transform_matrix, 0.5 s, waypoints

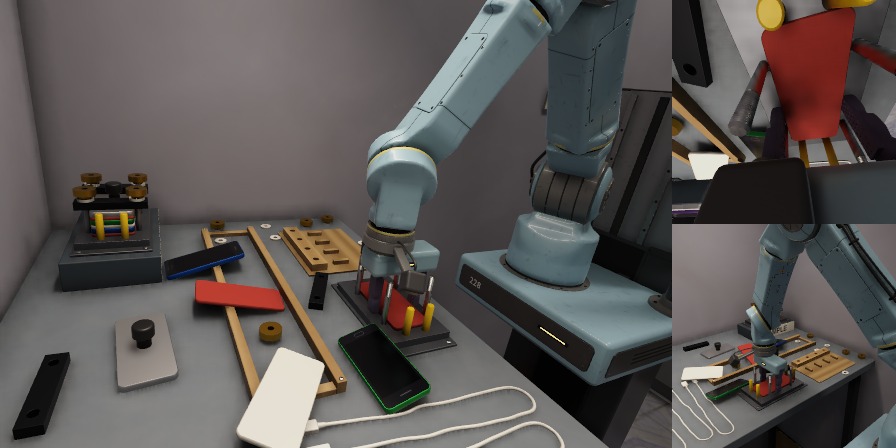R 488 59 28, 0 -1 -100, -100 0 0, 57. Camera 769 461 318, -42 -84 -34, -91 41 11
matrix: 0.004 -1.000 0.004 0.488 -1.000 -0.004 -0.005 0.059 0.005 -0.004 -1.000 0.028; gripper: 0.057

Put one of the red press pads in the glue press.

matrix: 0.005 -1.000 0.003 0.489 -1.000 -0.005 -0.008 0.059 0.008 -0.003 -1.000 0.028; gripper: 0.072
